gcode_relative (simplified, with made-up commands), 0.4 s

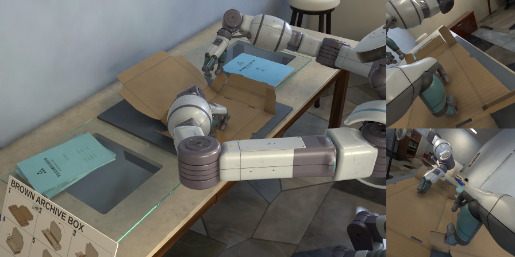R 884 -123 128, 1 27 -96, -1 96 27, 23, tips 21 28 133, 25 89 136, 9 55 93. L 723 76 16, 1 -3 -100, 1 100 -3, 24, tips 24 -27 133, 25 -89 135, 8 -54 93. Base. Camera -128 1264 1102, 51 -63 -59, -79 -61 -4

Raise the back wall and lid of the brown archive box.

T1 G91 G1 X-37.4 Y1.1 Z-18.5 A1.9 B-0.1 C-0.2 S23.2
T1 M100 (thumb) 2.1 0.3 -0.6
T2 G91 G1 X0.0 Y0.0 Z0.0 A0.0 B0.0 C0.0 S23.2
T2 M100 (thumb) 0.0 0.6 1.0
